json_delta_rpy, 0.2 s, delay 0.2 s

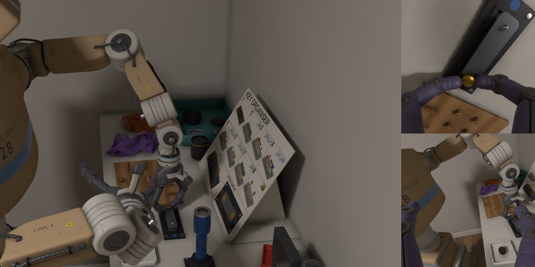R 384 -162 1131, -29 95 -7, 91 26 -33, 126, tips 0 -74 146, 0 74 147. L 450 153 844, 0 0 -100, -66 -75 0, 15, tips 0 16 130, 0 -15 130. Base. Camera 587 -1134 1716, -4 90 -44, 100 6 3

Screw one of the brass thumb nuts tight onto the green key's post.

{"left": {"position": {"x": -0.8, "y": 0.3, "z": 0.0}, "rotation": {"roll": 0.0, "pitch": -0.4, "yaw": 24.9}, "grip": 0.16}}
